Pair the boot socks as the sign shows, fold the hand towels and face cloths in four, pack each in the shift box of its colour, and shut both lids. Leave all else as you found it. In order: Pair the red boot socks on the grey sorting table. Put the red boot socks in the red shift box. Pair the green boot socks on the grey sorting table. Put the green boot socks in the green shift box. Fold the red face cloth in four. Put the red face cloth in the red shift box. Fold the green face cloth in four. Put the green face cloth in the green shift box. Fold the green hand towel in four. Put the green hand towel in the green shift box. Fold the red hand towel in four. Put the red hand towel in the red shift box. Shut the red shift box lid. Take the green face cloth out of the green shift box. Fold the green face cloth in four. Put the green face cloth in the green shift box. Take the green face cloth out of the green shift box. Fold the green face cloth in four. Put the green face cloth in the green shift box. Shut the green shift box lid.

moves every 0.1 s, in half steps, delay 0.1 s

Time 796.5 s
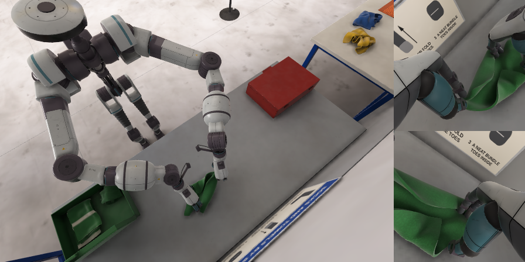C565 R472782279503600496559494420047t522529652i530596654m506599654e343694301 L508761307499600501472499596000t522461652i530440654m505444652e500699447

R482454502507500505500t499493501i500499500m500498500 L486464498504486501500
R476450501508500503500m500502501e476466485 L486456496506482501500
R476462499508500503500e476470487 L486460496506482501500
R486480498 L492478497
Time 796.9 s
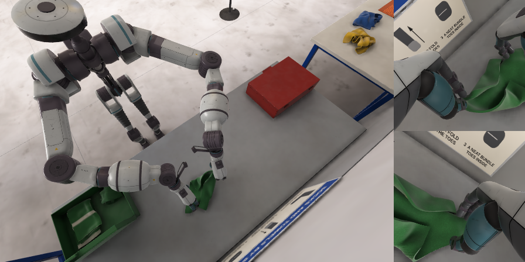C565 R467772280501600500559500419058t521519653i530598654m506598654e339688298 L505753307498600504461496592000t521461652i530440654m505444652e500695444

hold
L502502500
hold
hold
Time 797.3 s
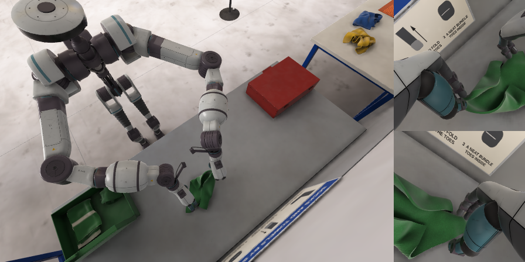C565 R468773280501600501559500419060t521518653i530598654m506598655e338687298 L505753307498600504460495592000t521461652i530440654m505444652e500695444

hold
hold
R490494499502500498500 L496488499502494500500
R480486499 L494476499504488503500
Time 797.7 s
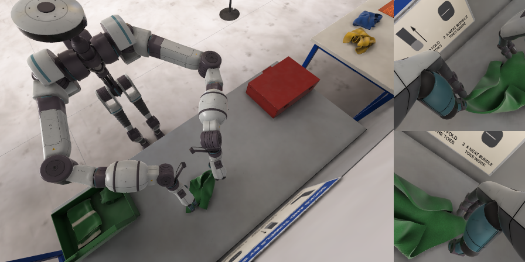C565 R467772280501600501559501419060t521518653i530598654m506598655e337687298 L505752307498600505459495591000t521461652i530440654m505444652e500695444

R468476498504500497500 L488460498504484503500
R460472499507500495500 L484454500506480503500
R456470498507500493500 L482450500506478503500
R458472498507500495500 L484450500506478503500
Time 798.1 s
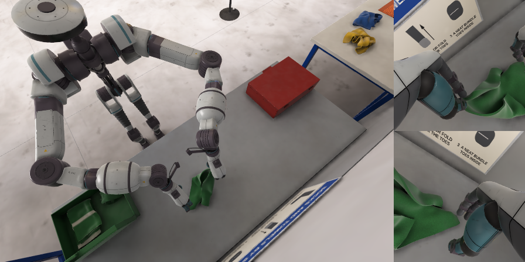C565 R459766279505600505559501419060t521518653i530598654m506598655e327685295 L502743307495600507447491584000t521461652i530440654m505444652e500691440

R460474501507500495500e449484489 L484452500507476505500e497470477
R461474505507500495500e449482489 L484450500507476505500
R461474507509500495500 L484448500508478503500
R461480507509500495500 L484452502508478503500
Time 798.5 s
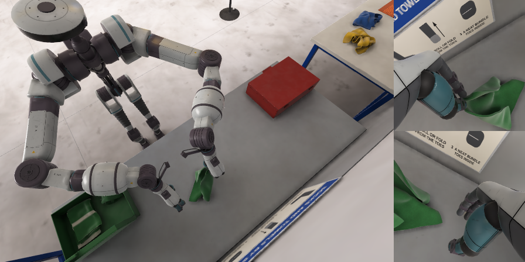C565 R450761281508599510559503419060t521518653i530598654m506598655e316682293 L498732307490599510434486573000t521461652i530440654m505444652e500685436

R463474507509500493500 L484446502505476505500
R460478509509500491500 L486448502505476507500
R460480511509500491500 L485450504505476507500e495472479
R462480513511500491500 L485450504505476505500e495470479
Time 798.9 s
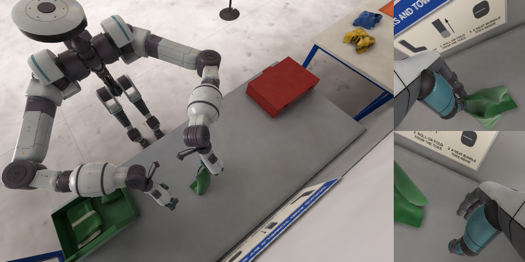C565 R442756283514598516559504420060t521518653i530598654m506598655e303682292 L495721308484598511422480560000t521461652i530441654m505444652e499680431

R464480513511500489500 L483448504505476505500e493470477
R464484515511502489500 L483452506505476507500e491474477
R464484515511502491500 L485450506505476507500
R466486516511500491500 L485452506505476507500
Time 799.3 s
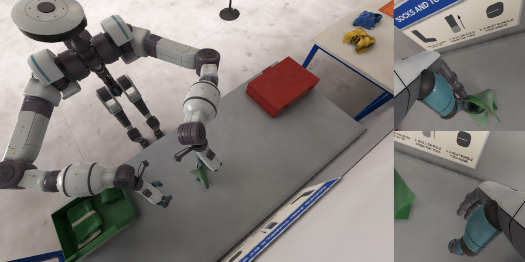C565 R435751286522595523559506419060t521518653i530598654m506598655e292681292 L491710309477597511414475544000t520461652i530441654m505444652e497675427

R467490518512500487500 L483454506505476507500
R468490516514502486500 L483452506505476509500
R470490514514502486500 L485454506505476509500e494460483
R476494513512500487500e457502508 L487462504503480506500e497450494
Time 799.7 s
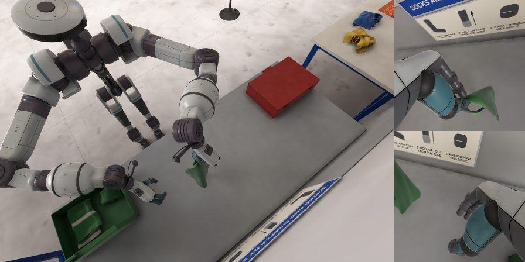C565 R428749290531590531559508420060t521518653i530598654m506598655e280683294 L487701310469595509409468527000t520461652i530441654m505444653e496669424

R483496510509500489500 L491470505501486504500e498456498
R489496509507500493500 L494478503501490504500e498468498
R495502505504500497500 L498492502502494502500
hold
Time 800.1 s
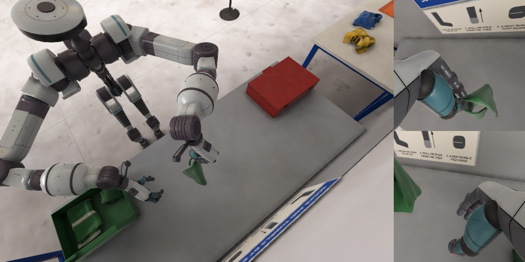C565 R426749292536586536559508420060t521518653i530598654m506598655e275684295 L486696311467594507408466519000t520461652i530441654m505444653e496663423

hold
hold
R498500500
hold
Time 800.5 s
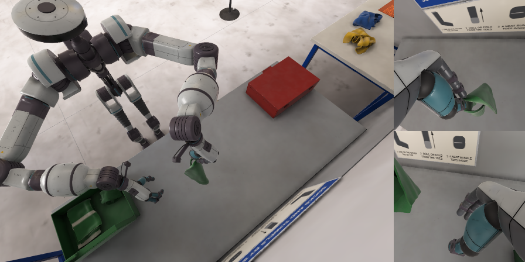C565 R426748292536586536559509420060t521518653i530598654m506598655e275684295 L486696311467594507408466519000t520461652i530441654m505444653e496662423

hold
hold
hold
hold
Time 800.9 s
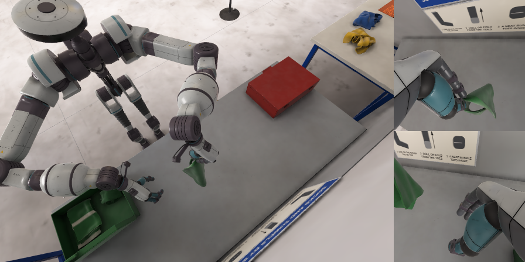C565 R426748292536586536559509420060t521518653i530598654m506598655e275684295 L486696311467594507408466519000t520461652i530441654m505444653e496662423

hold
hold
hold
hold
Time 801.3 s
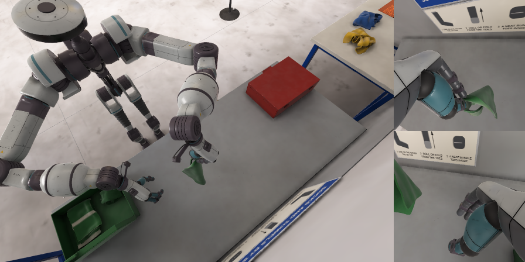C565 R426748292536586536559509420060t521518653i530598654m506598655e275684295 L486696311467594507408466519000t520461652i530441654m505444653e496662423

hold
hold
hold
hold
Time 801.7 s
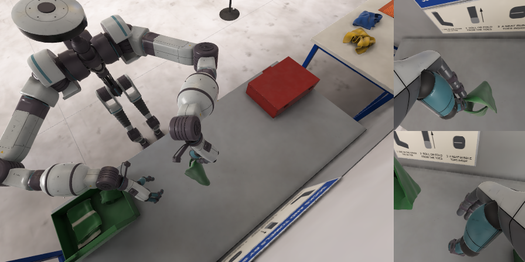C565 R426748292536586536559509420060t521518653i530598654m506598655e275684295 L486696311467594507408466519000t520461652i530441654m505444653e496662423

hold
hold
hold
hold
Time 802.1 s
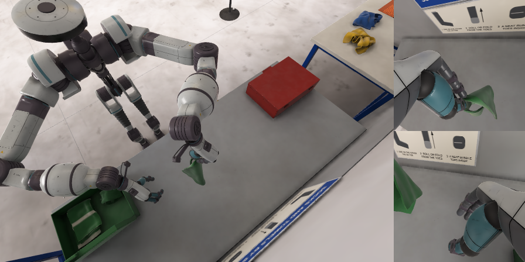C565 R426748292536586536559509420060t521518653i530598654m506598655e275684295 L486696311467594507408466519000t520461652i530441654m505444653e496662423

hold
hold
hold
hold
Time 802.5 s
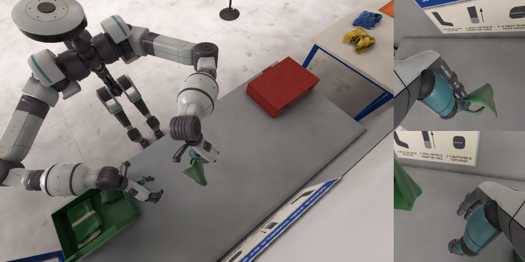C565 R426748292536586536559509420060t521518653i530598654m506598655e275684295 L486696311467594507408466519000t520461652i530441654m505444653e496662423

hold
hold
hold
hold
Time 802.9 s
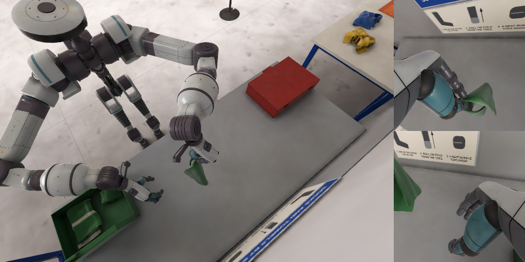C565 R426748292536586536559509420060t521518653i530598654m506598655e275684295 L486696311467594507408466519000t520461652i530441654m505444653e496662423

hold
hold
hold
hold
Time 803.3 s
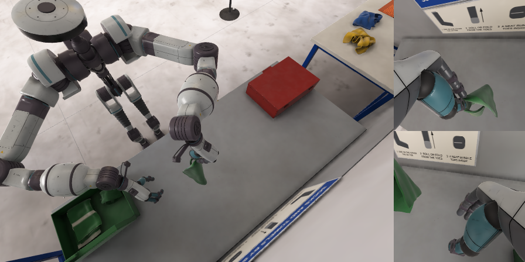C565 R426748292536586536559509420060t521518653i530598654m506598655e275684295 L486696311467594507408466519000t520461652i530441654m505444653e496662423

hold
hold
hold
hold
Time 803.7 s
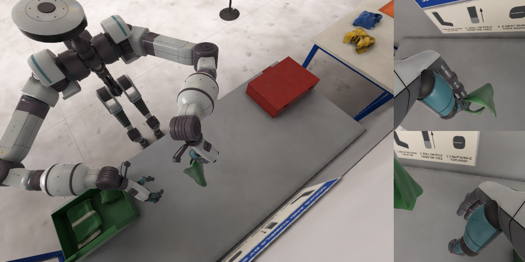C565 R426748292536586536559509420060t521518653i530598654m506598655e275684295 L486696311467594507408466519000t520461652i530441654m505444653e496662423

hold
hold
hold
hold
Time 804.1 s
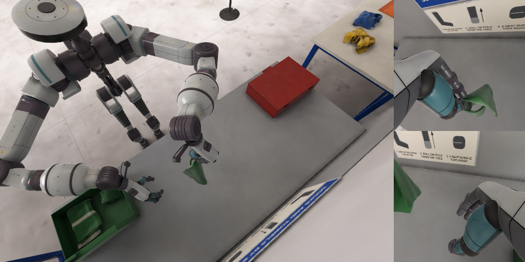C565 R426748292536586536559509420060t521518653i530598654m506598655e275684295 L486696311467594507408466519000t520461652i530441654m505444653e496662423

hold
hold
hold
hold
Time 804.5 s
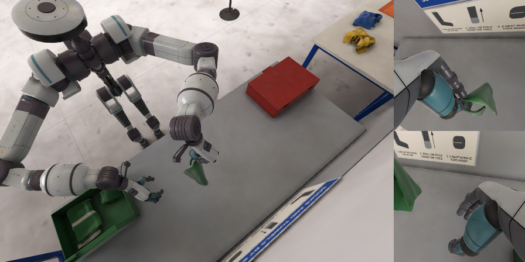C565 R426748292536586536559509420060t521518653i530598654m506598655e275684295 L486696311467594507408466519000t520461652i530441654m505444653e496662423

hold
hold
hold
hold
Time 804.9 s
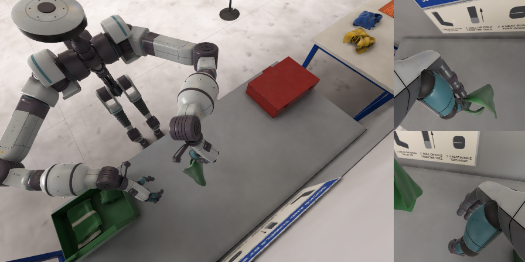C565 R426748292536586536559509420060t521518653i530598654m506598655e275684295 L486696311467594507408466519000t520461652i530441654m505444653e496662423

hold
hold
hold
hold
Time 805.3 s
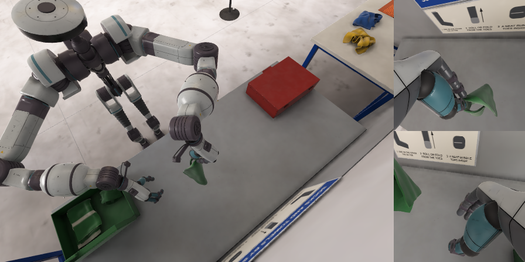C565 R426748292536586536559509420060t521518653i530598654m506598655e275684295 L486696311467594507408466519000t520461652i530441654m505444653e496663423

hold
hold
hold
hold
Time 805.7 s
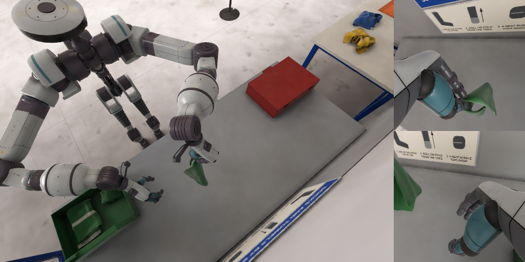C565 R426748292536586536559509420060t521518653i530598654m506598655e275684295 L486696311467594507408466519000t520461652i530441654m505444653e496662423

hold
hold
hold
hold
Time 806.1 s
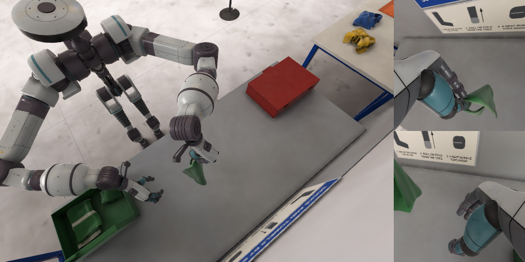C565 R426748292536586536559509420060t521518653i530598654m506598655e275684295 L486696311467594507408466519000t520461652i530441654m505444653e496662423

hold
hold
hold
hold
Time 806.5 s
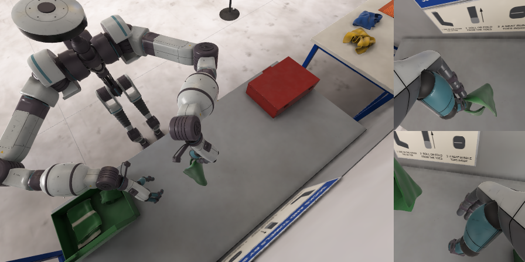C565 R426748292536586536559509420060t521518653i530598654m506598655e275684295 L486696311467594507408466519000t520461652i530441654m505444653e496663423

hold
hold
hold
hold
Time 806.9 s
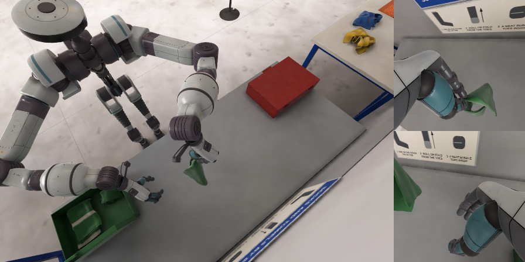C565 R426748292536586536559509420060t521518653i530598654m506598655e275684295 L486696311467594507408466519000t520461652i530441654m505444653e496662423

hold
hold
hold
hold
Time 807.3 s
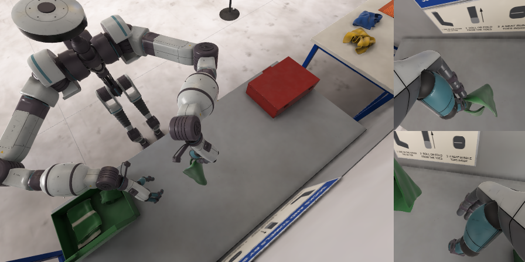C565 R426748292536586536559509420060t521518653i530598654m506598655e275684295 L486696311467594507408466519000t520461652i530441654m505444653e496662423

hold
hold
hold
hold
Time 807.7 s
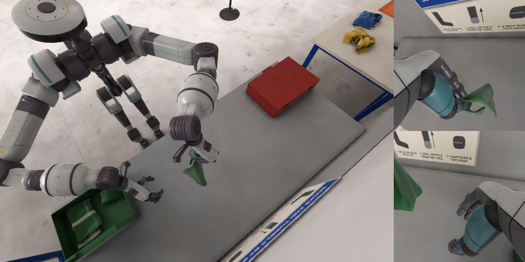C565 R426748292536586536559509420060t521518653i530598654m506598655e275684295 L486696311467594507408466519000t520461652i530441654m505444653e496663423

hold
hold
hold
hold
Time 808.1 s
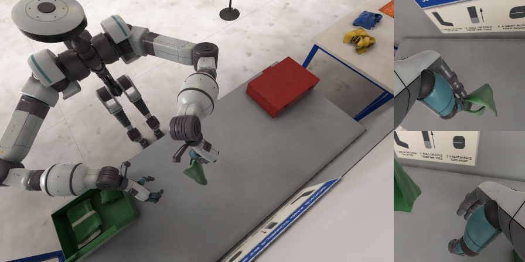C565 R426748292536586536559509420060t521518653i530598654m506598655e275684295 L486696311467594507408466519000t520461652i530441654m505444653e496662423

R503498508500506498500
R504494517501514494500
R507492525501520492500
R510492530501524490500
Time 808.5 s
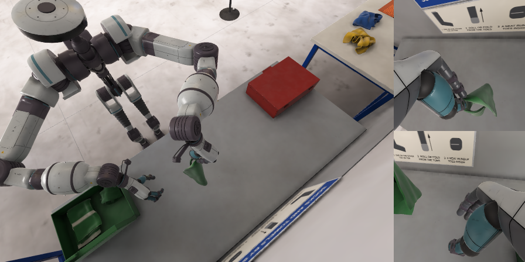C565 R427747295542585533552507415060t521518653i530598654m506598655e274686296 L486696311467594507408466519000t520461652i530441654m505444653e496663423

R514490532502526488500
R514490530502526488500e512524502
R516490528501526490500
R519492527501528490500
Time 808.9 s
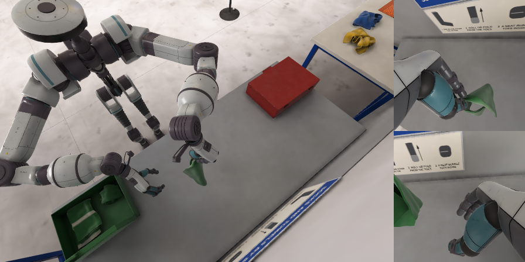C565 R430745301554580525535505407060t521518653i530598654m506598655e276691296 L486696311467594507408466519000t520461652i530441654m505444653e496663423

R521492525502528488500
R523492525502526488500
R523494523499526490500
R527494524499526490500e550530501
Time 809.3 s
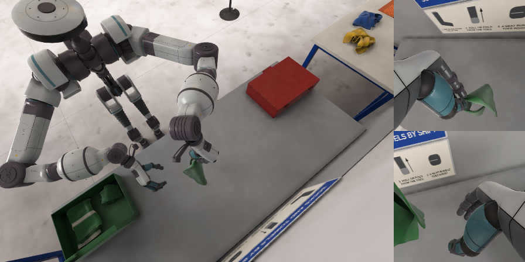C565 R435742305565575513516504401060t521518653i530598654m506598655e283699297 L486696311467594507408466519000t520461652i530441654m505444653e496663423

R529494522497528490500
R530494520495528491500
R532498520497528492500
R536494517497528492500
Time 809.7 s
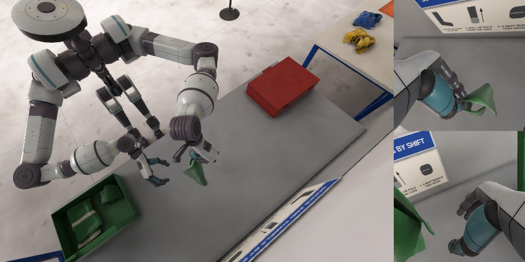C565 R442740309572569498496501400060t521518653i530598654m506598655e296707297 L486696311467594507408466519000t520461652i530441654m505444653e496662423

R538496515497528492500e580528508
R539496513495526491500e579524510
R537496511495524491500e575524514
R533498508497522494500
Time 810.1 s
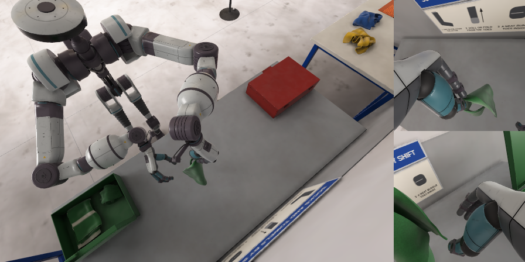C565 R449739311575564482477500403060t521518653i530598654m506598655e312712300 L486696311467594507408466519000t520461652i530441654m505444653e496662423

R526498505499516496500
R518500504498512498500
R508500501
hold
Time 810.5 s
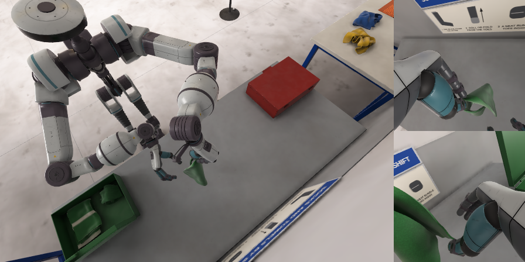C565 R454738312574562475468500405060t521518653i530598654m506598655e320715302 L486696311467594507408466519000t520461652i530441654m505444653e496662423

hold
R500500500
hold
hold
R502500500
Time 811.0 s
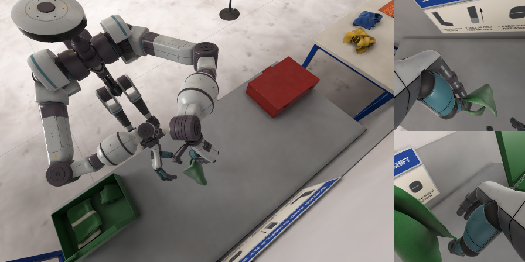C565 R454738312574562475468500405060t521518653i530598654m506598655e320715302 L486696311467594507408466519000t520461652i530441654m505444653e496662423

hold
hold
hold
hold
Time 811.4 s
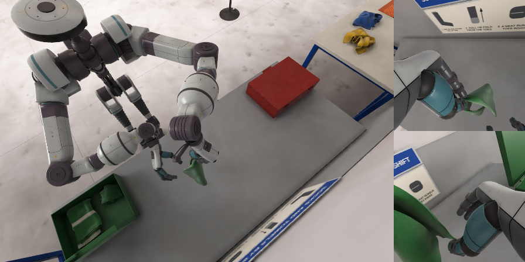C565 R454738312574562475468500405060t521518653i530598654m506598655e321715302 L486696311467594507408466519000t520461652i530441654m505444653e496662423

hold
hold
hold
hold
hold
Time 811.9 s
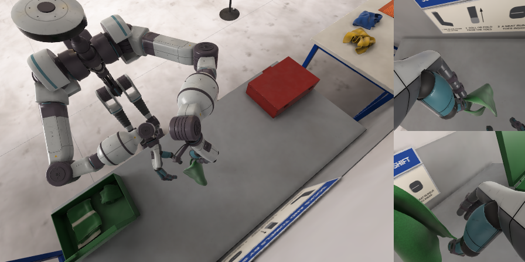C565 R454738312574562475468500405060t521518653i530598654m506598655e321715302 L486696311467594507408466519000t520461652i530441654m505444653e496662423

hold
hold
R506506499t500505500i500497500m500496500
R513510496t500507500i500495500m500495500
R519516494m500495500
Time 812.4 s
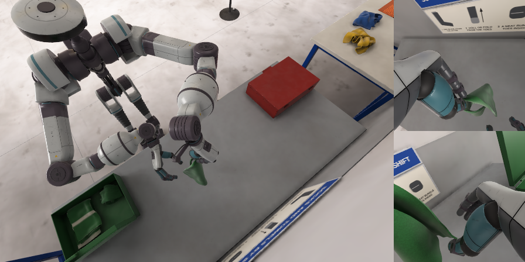C565 R455739311574562475468500405054t521521653i530596654m506595655e321716302 L486696311467594507408466519000t520461652i530441654m505444653e496662423

R525518493500500498500t500505500i500495500m500495500e518504504
R527520493i500495500m500495500e520504505
R525520491i500498500m500499500e517506506
R523522493t501511498i500493499m500496499e517508508
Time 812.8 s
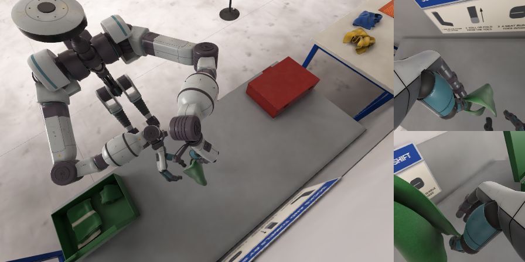C565 R461744310575562475468500405044t521526653i530590654m506590655e325717304 L486696311467594507408466519000t520461652i530441654m505444653e496662423

R523520495t500500499i501500500m500499500e517508508
R521520495t501507499i500495500m500496500e517508506
R519516494t500495501i500502501m500501501e513506506
R515512494t500497501m500501500e511504506
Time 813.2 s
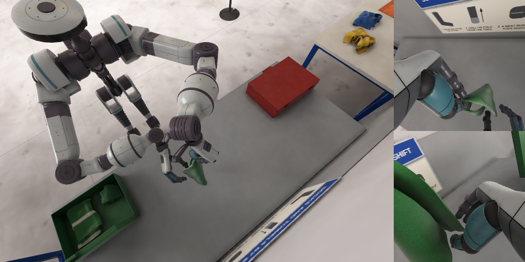C565 R465748308575562475468500405036t522531653i530587654m506588654e328719305 L486696311467594507408466519000t520461652i530441654m505444653e496663423

R510506497i500502500
R504506499
hold
hold
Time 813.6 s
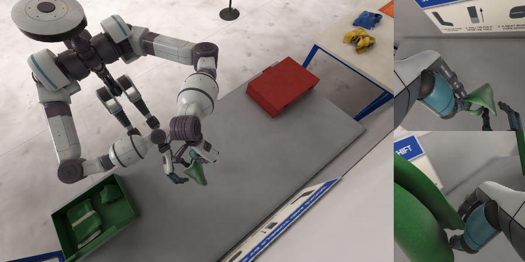C565 R467749308575561475468500405041t522527653i530589655m506589654e329719306 L486696311467594507408466519000t520461652i530441654m505444653e496662423

hold
hold
Rt500502500i500499500m500499500
Rt500505500i500496500m500496500
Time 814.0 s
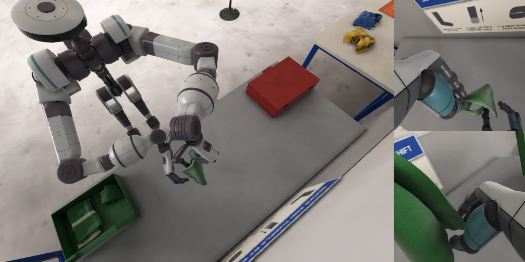C565 R467749308575561475468500405041t521527653i530589654m506589654e329719306 L486696311467594507408466519000t520461652i530441654m505444653e496662423

Rt500506500i500495500m500495500
Rt500505500i500495500m500495500
Rt500504500i500495500m500495500
Rt500504500i500495500m500495500
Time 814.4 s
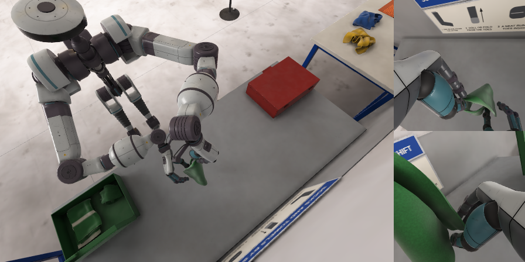C565 R467749308575561475468500405029t522534653i530583655m506583654e329719306 L486696311467594507408466519000t520461652i530441654m505444653e496662423

Rt500504500i500495500m500495500
Rt500504500i500495500m500495500
Rt500504500i500495500m500495500
Rt499504500i500495500m500495500
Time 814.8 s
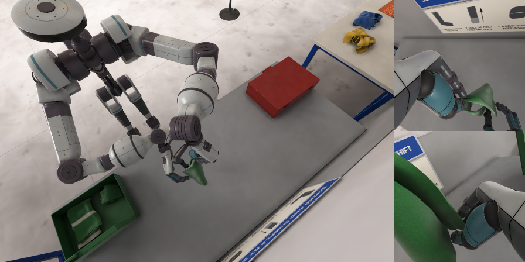C565 R467749308575561475468500405018t522538653i530577655m506577654e329719306 L486696311467594507408466519000t520461652i530441654m505444653e496662423

Rt499505500i500495500m500495500
Rt500505500i500495500m500495500
Rt500505500i500495500m500495500
Rt500505500i500495500m500495500
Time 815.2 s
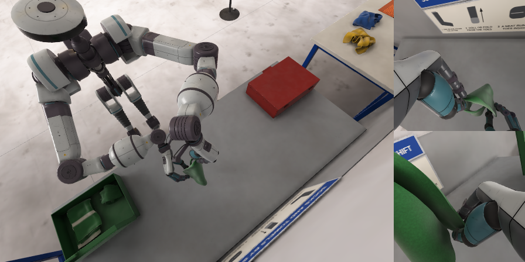C565 R467749308575561475468500405007t521544653i530571655m506571655e329719306 L486696311467594507408466519000t520461652i530441654m505444653e496662423

Rt500505500i500494500m500495500
Rt500505500i500494500m500495500
Rt500506500i500493500m500495500
Rt500503499i500492499m500494500
